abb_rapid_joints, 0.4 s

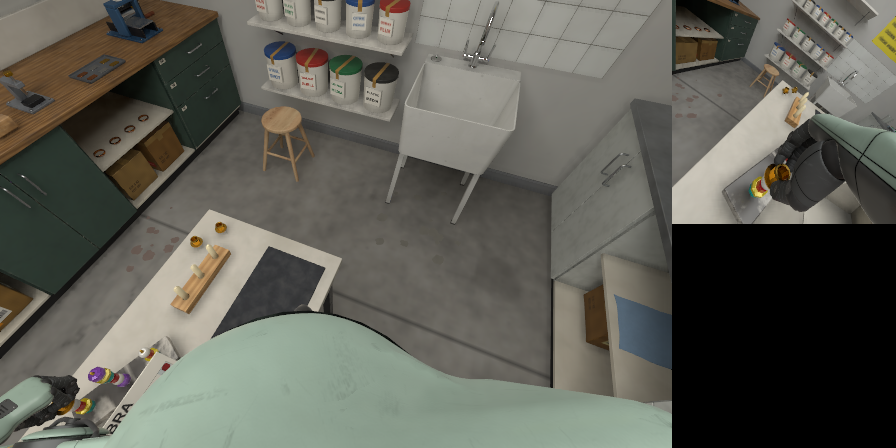R joints -76 50 31 -32 -99 119, 349 577 145, 0 0 -100, 73 -68 0, 22, tips 18 33 149, 31 74 150, 8 75 150, -14 51 68. Torso joints 841. Base. Camera 98 -21 953, 53 -18 -83, -32 -95 0
MoveAbsJ [-75.6,50.0,30.6,-32.4,-98.8,118.9], vmax, fine, tool0;
g_MoveTo 21.9;
Set_thumb [18.4,33.5,148.7];
Set_index [31.1,74.2,149.8];
Set_middle [7.9,74.7,149.8];
Set_ring [-13.6,51.3,67.8];
Set_torso [840.6];
Set_base [0.0,0.0,0.0];

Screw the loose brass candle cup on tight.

MoveAbsJ [-75.6,50.6,29.4,-32.1,-98.4,119.3], vmax, fine, tool0;
g_MoveTo 25.8;
Set_thumb [19.2,31.5,149.0];
Set_index [31.1,76.9,150.1];
Set_middle [8.0,77.6,149.9];
Set_ring [-13.6,50.5,68.2];
